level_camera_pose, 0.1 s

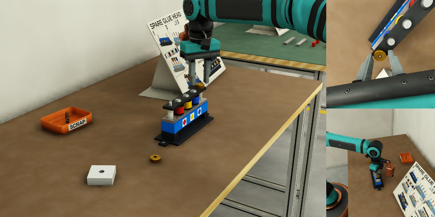R 105 442 1278, 0 100 0, -94 0 -33, 34. Camera 573, 0 39 92, 100 1 0
R526610569500600500406500467034

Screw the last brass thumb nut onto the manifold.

R521605559500600500423500436042
